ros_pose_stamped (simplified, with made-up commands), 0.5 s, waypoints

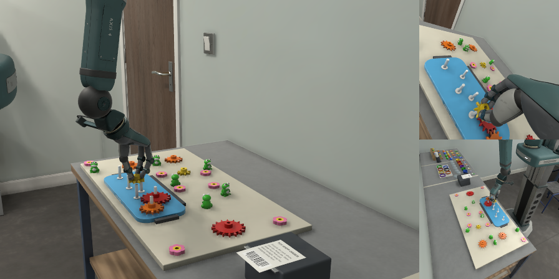R 412 182 96, 0 0 -100, 91 42 0, 11, tips 15 32 124, 24 58 126, 6 59 125. Base. Camera 212 -945 503, 32 91 -27, 94 -34 0
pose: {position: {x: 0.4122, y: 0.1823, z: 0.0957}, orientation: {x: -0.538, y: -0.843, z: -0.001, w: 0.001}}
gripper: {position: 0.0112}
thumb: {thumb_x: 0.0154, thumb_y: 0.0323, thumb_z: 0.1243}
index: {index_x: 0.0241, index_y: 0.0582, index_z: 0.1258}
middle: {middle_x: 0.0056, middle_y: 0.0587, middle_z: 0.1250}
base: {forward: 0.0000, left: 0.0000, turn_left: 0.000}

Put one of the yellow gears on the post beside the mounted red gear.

pose: {position: {x: 0.4129, y: 0.1841, z: 0.0857}, orientation: {x: -0.539, y: -0.842, z: -0.001, w: 0.001}}
gripper: {position: 0.0000}
thumb: {thumb_x: 0.0163, thumb_y: 0.0424, thumb_z: 0.1213}
index: {index_x: 0.0231, index_y: 0.0527, index_z: 0.1237}
middle: {middle_x: 0.0060, middle_y: 0.0549, middle_z: 0.1236}
